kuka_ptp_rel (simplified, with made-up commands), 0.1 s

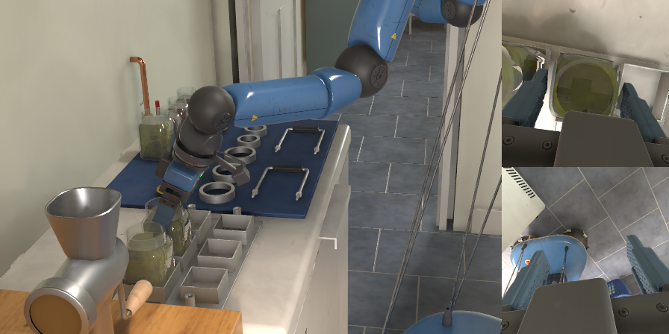R joints 18 15 88 0 -103 -18, 506 -351 85, 0 0 -100, 0 -100 0, 94. L joints 73 19 79 18 -80 -48, 302 706 81, 38 18 -91, 43 -90 0, 86. Torso joints 799. Base. Camera -558 1522 677, 58 -71 -40, -79 -62 -5

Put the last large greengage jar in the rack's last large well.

L: PTP_REL {A1 0.36, A2 -0.38, A3 1.75, A4 0.04, A5 -1.41, A6 0.09}
